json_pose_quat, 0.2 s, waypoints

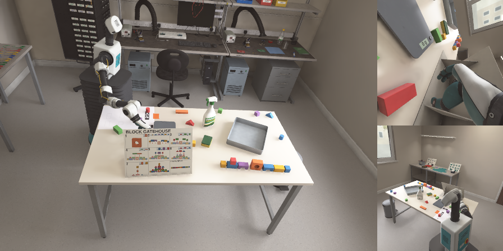R 568 -680 91, 12 -49 -87, 97 25 0, 51, tips 15 14 124, 24 80 125, 7 80 125, -10 40 66, -21 40 59. Base. Camera 984 -1857 1256, -9 77 -63, 98 19 10
{"arm": {"position": [0.568, -0.680, 0.091], "rotation": [0.204, 0.591, 0.764, -0.160], "gripper": 0.051, "thumb": [0.015, 0.014, 0.124], "index": [0.024, 0.080, 0.125], "middle": [0.007, 0.080, 0.125], "ring": [-0.010, 0.040, 0.066], "little": [-0.021, 0.040, 0.059]}, "base": [0.000, 0.000, 0.000]}

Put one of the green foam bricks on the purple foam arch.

{"arm": {"position": [0.569, -0.681, 0.090], "rotation": [0.206, 0.593, 0.762, -0.161], "thumb": [0.015, 0.013, 0.124], "index": [0.024, 0.081, 0.125], "middle": [0.007, 0.081, 0.125]}, "base": [0.088, 0.041, -0.002]}
